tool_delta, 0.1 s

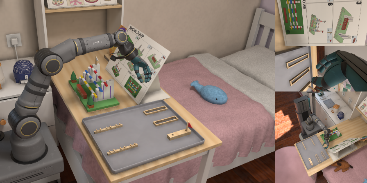R 73 625 1142, 27 77 -57, 75 20 63, 21, tips 13 23 105, 20 56 105, 6 56 105. Base. Camera 796, 4 52 86, 100 -7 0

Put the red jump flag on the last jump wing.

R449513552500501504501t500500500i500500500m500500500 B500500500
